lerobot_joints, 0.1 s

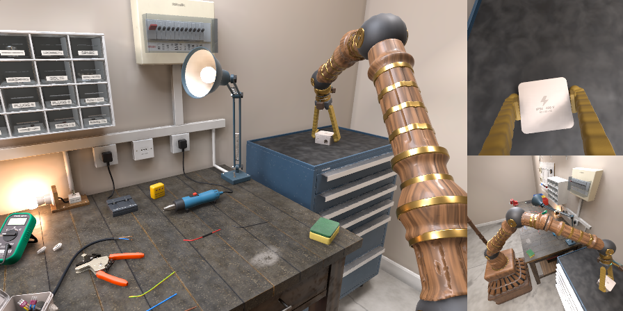R joints 34 40 71 -17 52 47, 900 -683 995, 11 -36 -92, -95 -30 0, 94. Camera -90 569 1401, 78 -53 -32, -56 -83 0
{"j1.pos": 33.9, "j2.pos": 39.9, "j3.pos": 71.1, "j4.pos": -17.4, "j5.pos": 52.5, "j6.pos": 47.4, "grip.pos": 67}

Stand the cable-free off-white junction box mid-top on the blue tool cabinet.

{"j1.pos": 33.9, "j2.pos": 39.9, "j3.pos": 71.1, "j4.pos": -17.4, "j5.pos": 52.4, "j6.pos": 47.4, "grip.pos": 84}
